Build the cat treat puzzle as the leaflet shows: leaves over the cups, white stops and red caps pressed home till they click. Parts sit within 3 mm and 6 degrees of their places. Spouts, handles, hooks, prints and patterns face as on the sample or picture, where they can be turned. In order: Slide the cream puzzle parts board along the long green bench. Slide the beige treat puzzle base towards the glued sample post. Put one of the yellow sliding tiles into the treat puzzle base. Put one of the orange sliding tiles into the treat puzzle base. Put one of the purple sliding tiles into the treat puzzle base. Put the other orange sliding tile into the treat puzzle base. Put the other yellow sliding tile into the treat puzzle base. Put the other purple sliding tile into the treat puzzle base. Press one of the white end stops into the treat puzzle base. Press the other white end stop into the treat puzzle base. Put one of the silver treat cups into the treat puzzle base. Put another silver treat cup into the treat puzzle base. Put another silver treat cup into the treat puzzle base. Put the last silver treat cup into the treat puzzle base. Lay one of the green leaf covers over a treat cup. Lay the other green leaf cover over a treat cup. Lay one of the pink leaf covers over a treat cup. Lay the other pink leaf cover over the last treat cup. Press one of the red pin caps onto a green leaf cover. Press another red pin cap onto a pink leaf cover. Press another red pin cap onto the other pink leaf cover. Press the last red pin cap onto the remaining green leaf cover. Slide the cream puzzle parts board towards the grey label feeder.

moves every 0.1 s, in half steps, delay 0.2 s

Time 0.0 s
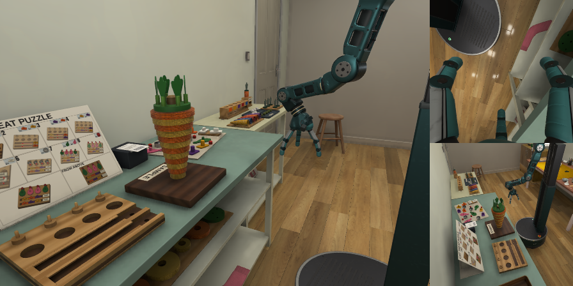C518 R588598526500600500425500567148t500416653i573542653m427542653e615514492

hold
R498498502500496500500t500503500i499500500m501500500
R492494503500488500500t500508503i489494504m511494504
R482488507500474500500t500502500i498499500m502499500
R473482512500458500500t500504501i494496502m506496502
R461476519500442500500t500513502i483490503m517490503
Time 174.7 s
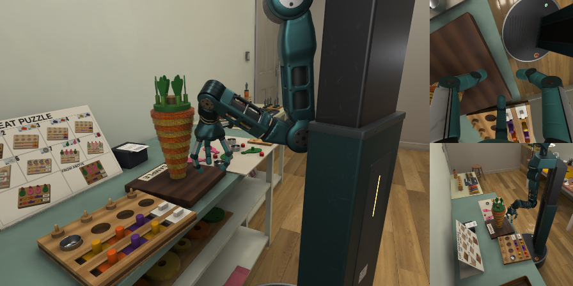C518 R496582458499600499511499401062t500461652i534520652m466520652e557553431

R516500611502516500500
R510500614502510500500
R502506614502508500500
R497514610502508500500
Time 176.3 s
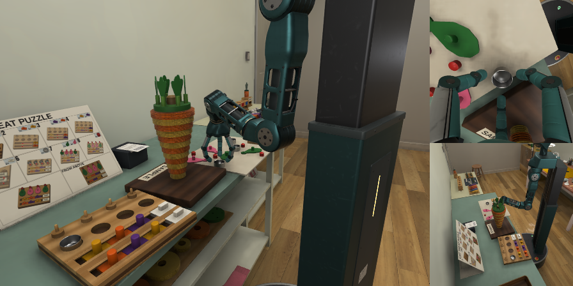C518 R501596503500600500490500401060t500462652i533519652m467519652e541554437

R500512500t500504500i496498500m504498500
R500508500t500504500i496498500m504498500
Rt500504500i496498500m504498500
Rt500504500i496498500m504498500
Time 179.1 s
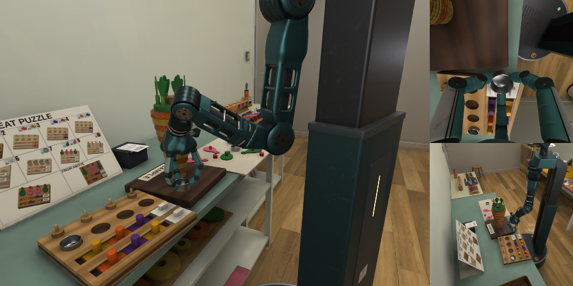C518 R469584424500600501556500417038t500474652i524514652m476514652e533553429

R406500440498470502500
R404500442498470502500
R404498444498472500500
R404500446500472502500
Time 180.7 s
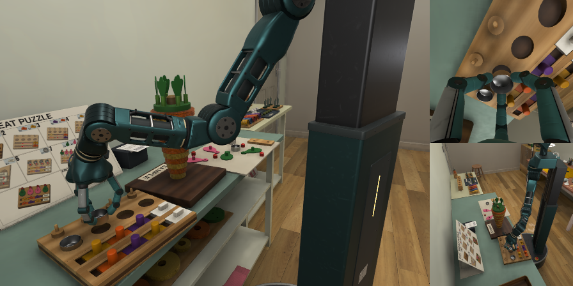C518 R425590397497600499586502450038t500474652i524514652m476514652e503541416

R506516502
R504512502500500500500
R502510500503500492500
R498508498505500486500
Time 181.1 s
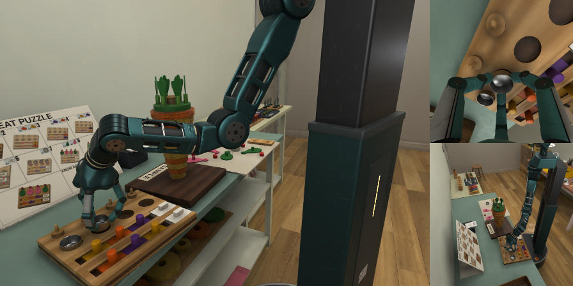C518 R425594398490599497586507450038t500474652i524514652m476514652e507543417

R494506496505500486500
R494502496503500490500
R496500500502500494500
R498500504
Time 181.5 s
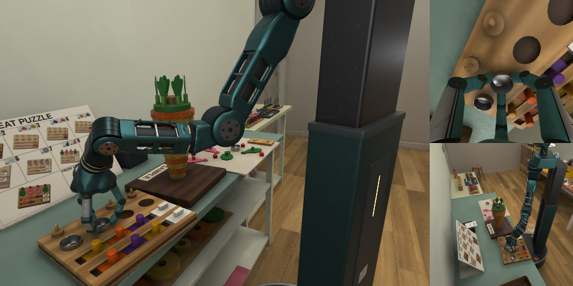C518 R425596397498600500586502450038t500474652i524514652m476514652e501540415

R500502504
R502502500
hold
hold
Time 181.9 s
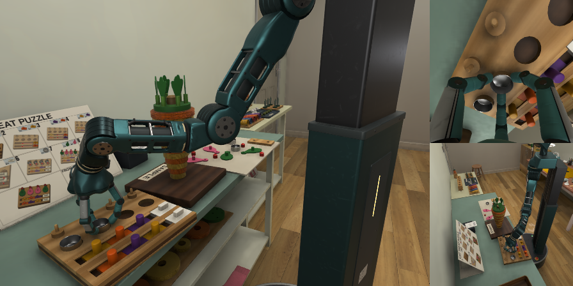C518 R425596398500600500586500450037t500474652i524514652m476514652e501540415

R500500500
hold
Rt500509497i488493495m512493495
R500500500t500503499i496497499m504498499
R500502500t500499500i501500500m499500500
Rt500499500i501501500m499501500
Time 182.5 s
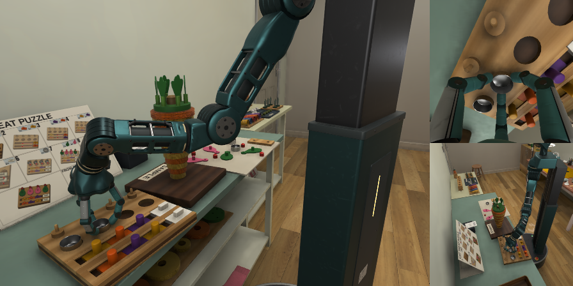C518 R425596397500600500586500450038t500473652i524514652m476514652e501540415

Rt500498500i501501500m498501500
R500500500t500498500i502501500m498501500
R500496500t500494500i505503500m495503500
R500484500t500491500i509505500m491505500
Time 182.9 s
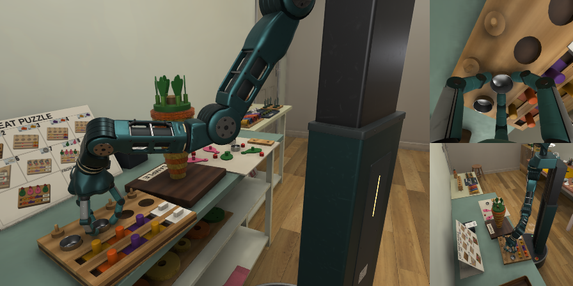C518 R425596397500600500586500450043t500471652i526515652m474515652e501540415

R502468502i507504500
R515448509500504500500i504502500m496502500
R533436520500510500500
R561450536500518500500
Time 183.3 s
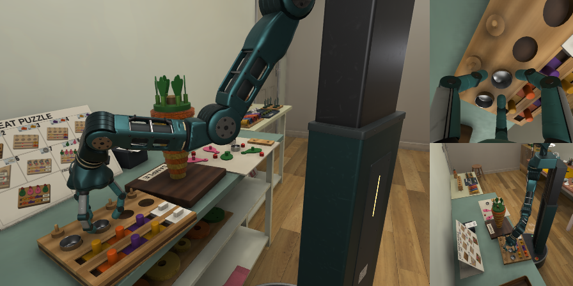C518 R426590398500600500586500449060t500462652i534519652m467519652e501540415

R583474548500524500500
R598492558500528498500
R602498559500528498500
R602500561500528498500
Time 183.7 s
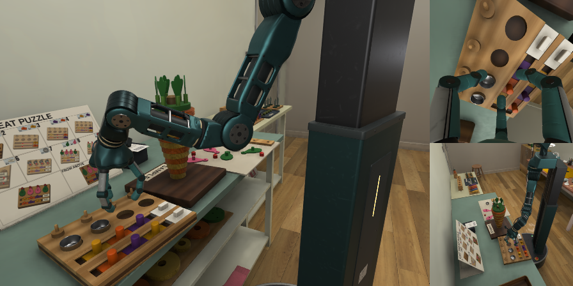C518 R441583407499600500577500436061t500462652i534519652m467519652e513547420

R600502561502530498500
R600502563502530498500
R599502566500530498500
R595500572500530498500
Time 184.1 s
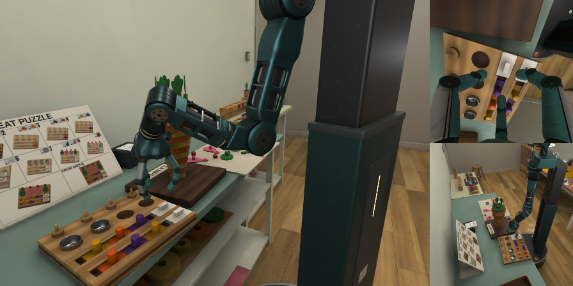C518 R462583420499600500562500422061t500462652i534519652m467519652e529552428

R591500574502532498500
R586502580502534498500
R578502585502536500500
R570500591502538500500
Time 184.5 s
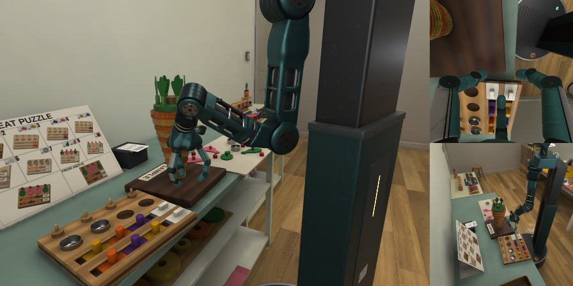C518 R481583435500600500543500410061t500462652i534519652m467519652e546554434

R563500596502540498500
R555500603500540498500
R547500607502540500500
R539500610502538500500
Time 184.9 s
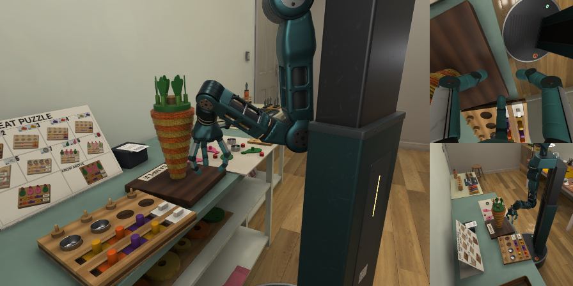C518 R495582455500600499516499401061t500462652i534519652m467519652e557553432

R536502612502534498500
R530502614502528498500
R528500616502524500500
R526500617502520500500
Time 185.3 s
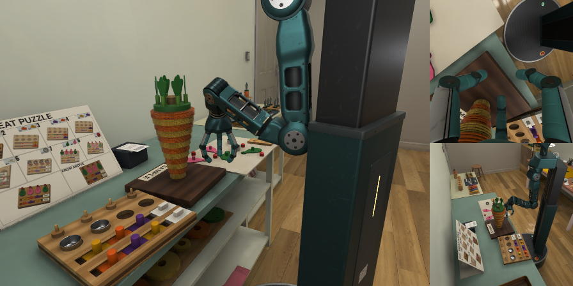C518 R503583477500600499491499400061t500462652i534519652m467519652e552554429

R524500617504516500500
R522500617504514498500
R522498619502512498500
R524498619502510500500
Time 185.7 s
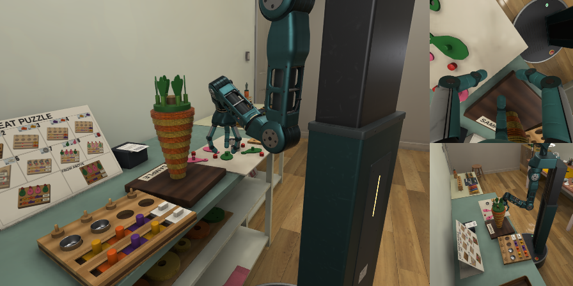C518 R508583501500600499478499402061t500462652i534519652m467519652e541554437

R524500617502510500500
R526500617502512500500
R528498616502512500500
R530502614502514500500
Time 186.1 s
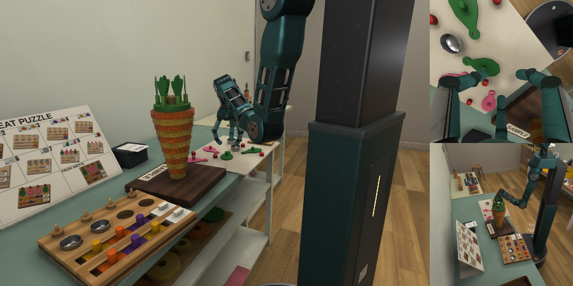C518 R514583525500600499470499405061t500462652i534519652m467519652e535551454

R529510610502514500500
R524532589502512500500
R518554563502508500500
R508554534
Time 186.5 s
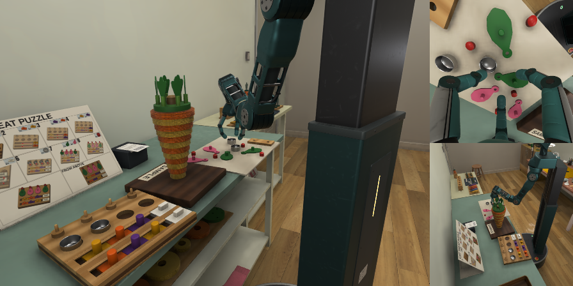C518 R520586546500600499461499408061t500462652i534519652m467519652e533545470

R501540514
R498520502
R498508500502500500500
hold
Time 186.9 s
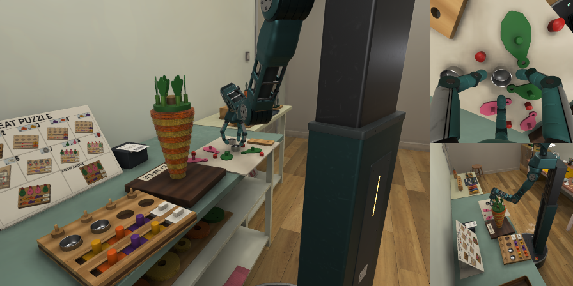C518 R521594551500600499460499409061t500462652i534519652m467519652e533544472

R500500500
R500500500t500502500i498499500m502499500
R500508498t500504500i496498500m504498500
R500516498t500504500
R500522500t500504500i496498500m504498500
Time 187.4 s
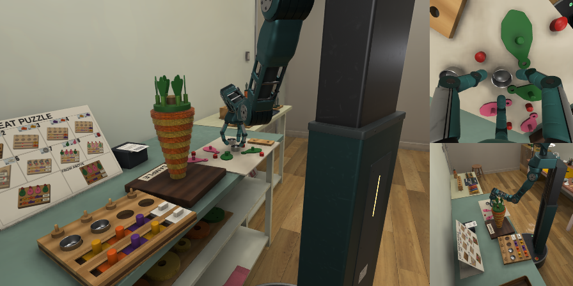C518 R521595551500600500460500409059t500463652i533519652m467519652e533544472

R500520502t500504500i496498500m504498500
R500514500t500504500i496498500
Rt500504500i496498500m504498500
Rt500504500i496498500m504498500
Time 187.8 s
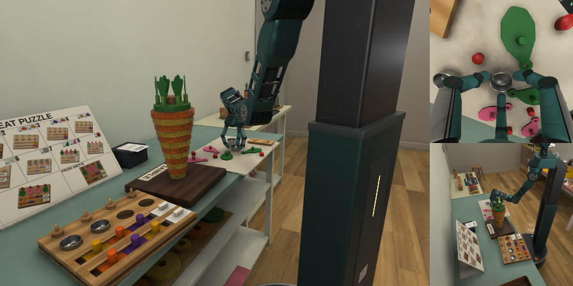C518 R521599551500600500460500409048t500468652i528516652m472516652e533544472

Rt500504500i496498500
Rt500501500i499500500m501500500
Rt500505498i493496497m506496497
R500488500t500510496i487492494m513493494
R500472498t500513495i483490492m516491493
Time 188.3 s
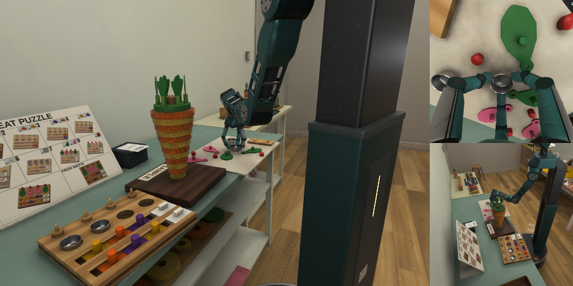C518 R521599551500600500460500409042t500471653i526515653m474515652e533544471

R497446490500498500500i484491493
R494430474500496500500
R486436447500490500500
R477458419500486500500
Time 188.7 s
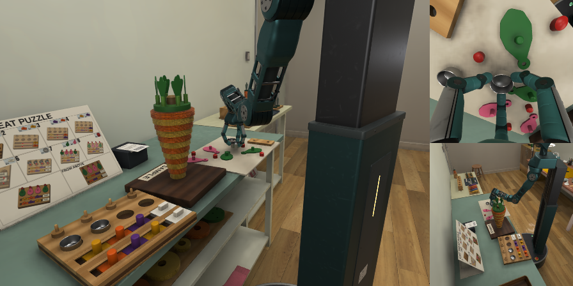C518 R521591550500600500460500408039t500473652i524514652m476514651e533545470

R473480398500482500500
R473494392498482500500
R473500390498486498500
R473502392498488500500
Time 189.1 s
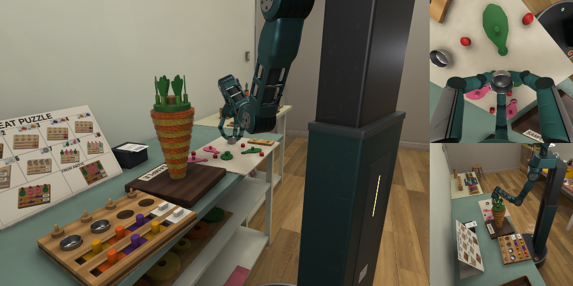C518 R516583532500600501470501405039t500473652i524514652m476514651e535551456

R475502389498488500500
R475502389498488500500
R475500389498490500500
R475500389498490500500
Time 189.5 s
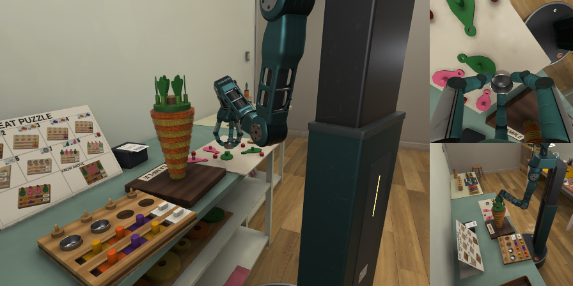C518 R511583510500600501479501402039t500473652i524514652m476514651e540554439

R473502392498486500500
R473502392498484500500
R471502392498482500500
R469500392498478500500
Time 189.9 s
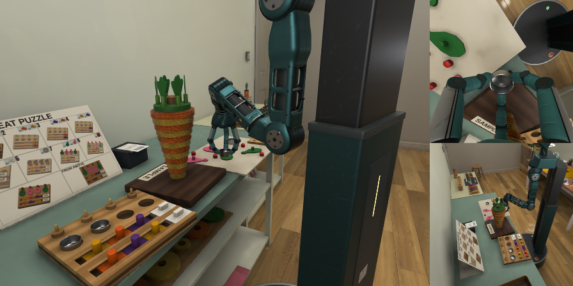C518 R505583487500600501488501401039t500473652i524514652m476514651e550554429

R463502392498474500500
R459502395498470502500
R455502395498466500500
R449500397498464500500
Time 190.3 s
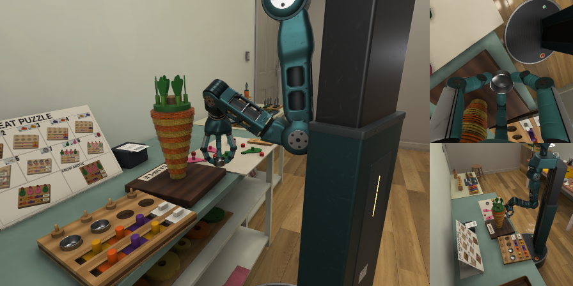C518 R499583464501600501504501400039t500473652i524514652m476514651e558553431

R439500402498462500500
R434502406498460500500
R424502413498460500500
R416502419496460500500
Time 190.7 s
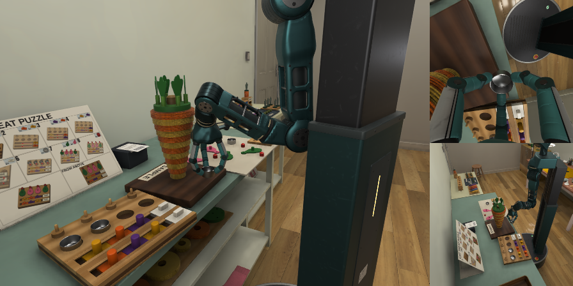C518 R488583444500600501530501405039t500473652i524514652m476514651e551554435

R409500428496460500500
R405500434498460500500
R402500442500460502500
R398500449498460502500
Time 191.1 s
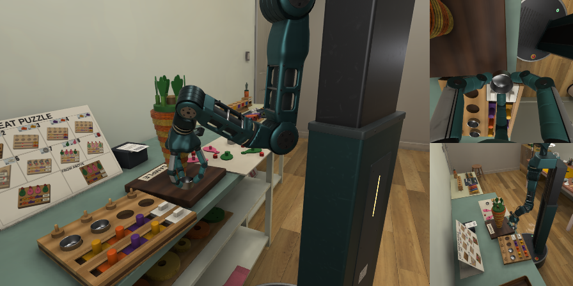C518 R471584428501600500556500417039t500473652i524514652m476514651e536553431

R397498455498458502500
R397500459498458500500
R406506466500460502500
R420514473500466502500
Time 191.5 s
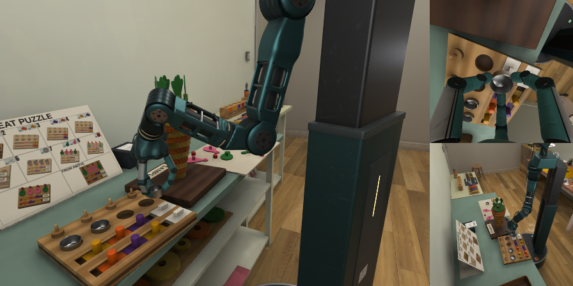C518 R450584417501600500577500437039t500473652i524514652m476514651e520550425

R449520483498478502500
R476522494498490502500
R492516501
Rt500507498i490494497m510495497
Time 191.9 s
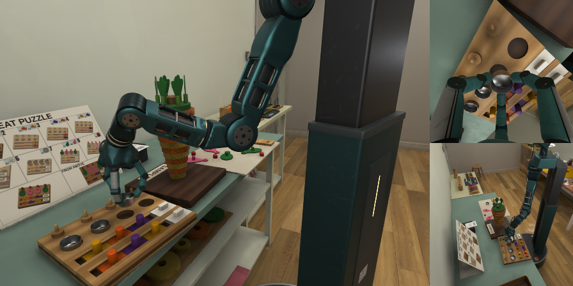C518 R436587412501600500589499454036t500474651i523513651m477513651e512547423

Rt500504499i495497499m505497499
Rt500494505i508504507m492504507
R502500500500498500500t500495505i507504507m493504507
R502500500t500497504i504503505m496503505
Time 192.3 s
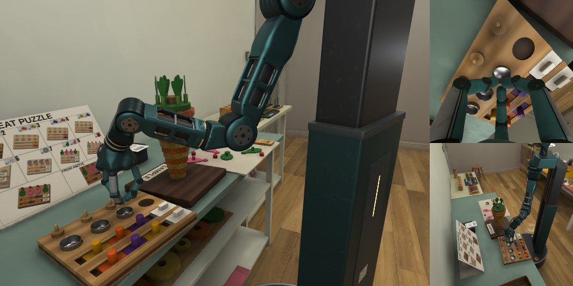C518 R436588412500600500589500454005t500486647i508504646m492505646e513547423

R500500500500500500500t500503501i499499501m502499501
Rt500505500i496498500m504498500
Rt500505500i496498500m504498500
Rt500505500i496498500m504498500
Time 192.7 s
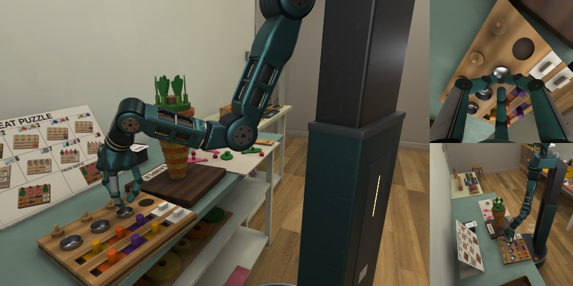C518 R436588412500600500589500455015t500483652i513508652m487508652e513547423

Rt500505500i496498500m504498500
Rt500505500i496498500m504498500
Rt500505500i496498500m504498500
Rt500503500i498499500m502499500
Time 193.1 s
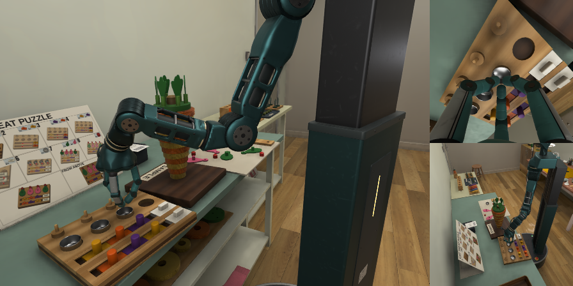C518 R436588412500600500589500455004t500489652i509505652m491505652e513547423

R500502500t500493500i506504500m494503500
R500504500t500487499i511506499m489506499
R500506500t500482500i515509500m485509500
R500508500t500482500i517510500m483510500
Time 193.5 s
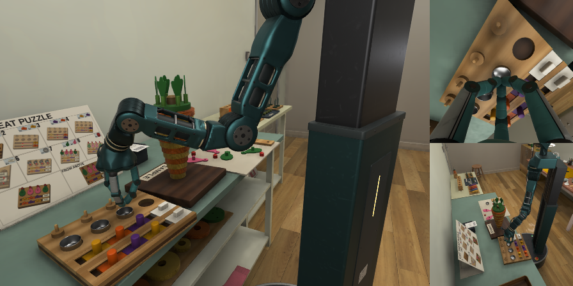C518 R436589412500600500589500455007t500488653i510506653m490506653e513547423

R500508500t500484500i515509500m485509500
R500508500
R500510500
R500510500
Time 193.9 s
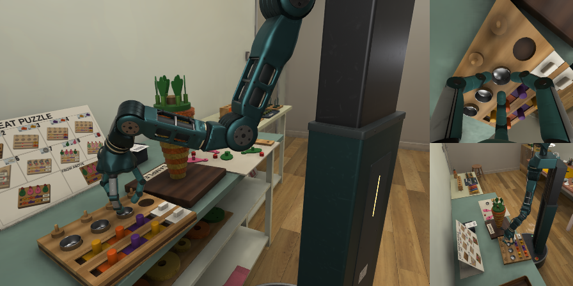C518 R436590412500600500589500455049t500466653i528516652m472516652e513547424

R500510500
R500510500
R500512502
R500512502
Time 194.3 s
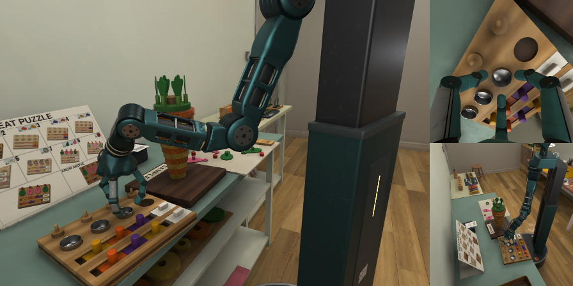C518 R436592412500600500589500455056t500463652i531518652m468518652e513548424

R502514500
R502514500
R500510500
hold
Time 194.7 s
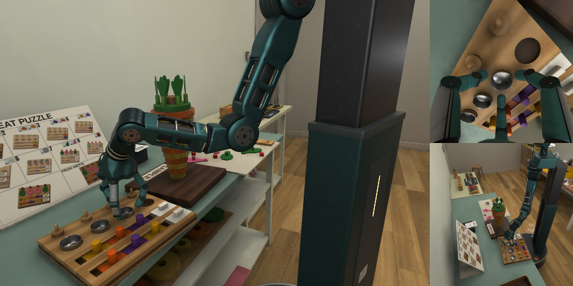C518 R436595412500600500589500455056t500463652i532518652m468518652e514548424

hold
hold
R500500500t500505500i496498500m504498500
R500502500
Rt500505500i496498500m504498500
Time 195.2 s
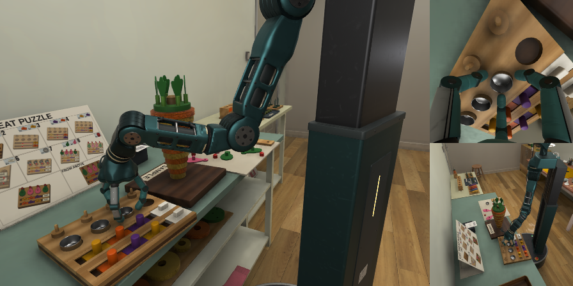C518 R436596412500600500589500455055t500464652i531518652m469518652e514548424

Rt500505500i496498500m504498500
Rt500505500i496498500m504498500
Rt500505500i496498500m504498500
Rt500495500i503502500m498501500
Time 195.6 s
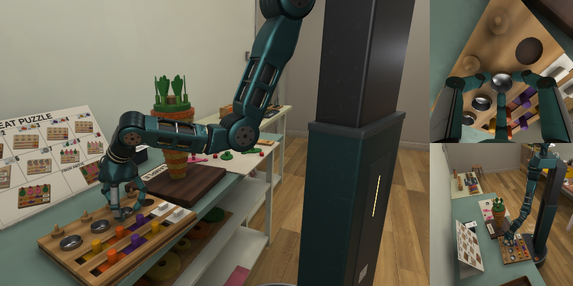C518 R436596412500600500589500455043t500471652i526515652m474515652e514548424

Rt500487500i509505500m491505500
R500502500t500486500i511506500m490506500
Ri509505500m490506500
Rt500499500i507504500
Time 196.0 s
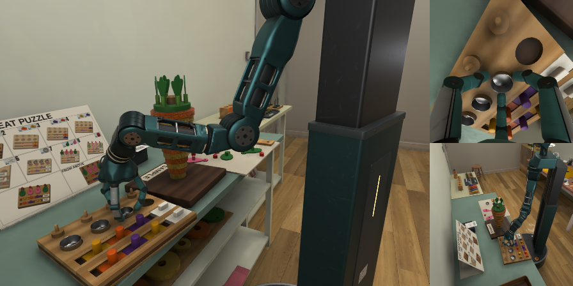C518 R436596412500600500589500455058t500461653i532518652m468518652e514548424

Rt500502500
R500496500t500504499i496498499m504498499
R502486500t500507498i488493498m511493498
R502470500t500511497i483490496m517490496
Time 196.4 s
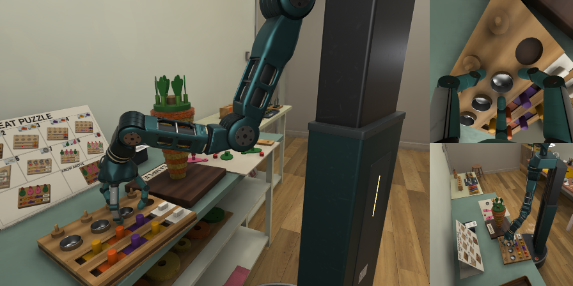C518 R436596412500600500589500455066t500461652i537521652m464521652e514548424

R512448505500506500500t500509498
R529434510500512500500t500495502i507504502m493504502
R559446520500526500500
R586470530500536500500i510506503
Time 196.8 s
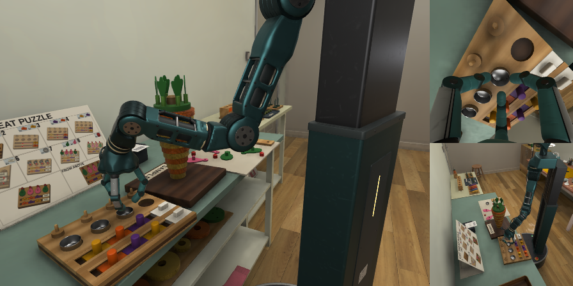C518 R439586413500600500587500451040t500469651i523514649m477513649e514548424

R603488539500542498500
R607498545500542498500t500499500
R608502551500542498500
R604502555500542498500
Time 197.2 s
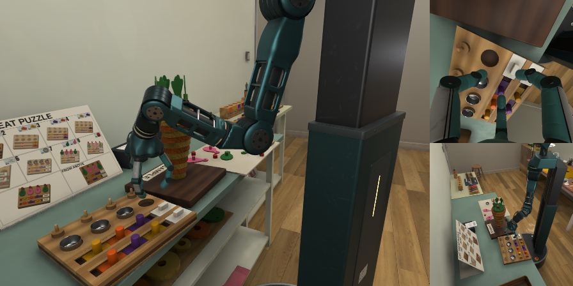C518 R458582420499600500571500429060t500462653i533519652m466519652e528552428

R598500562502540498500
R593502570502540498500
R585502578500540498500
R578502587500540498500
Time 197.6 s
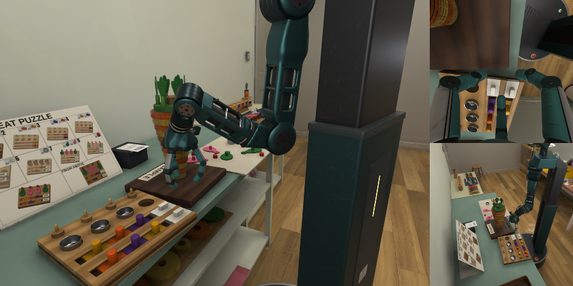C518 R479582433499600500547500412061t500461653i533519652m466520652e544554434

R568500594502540500500
R559500598502538500500
R549500603502536498500
R541500607502534498500
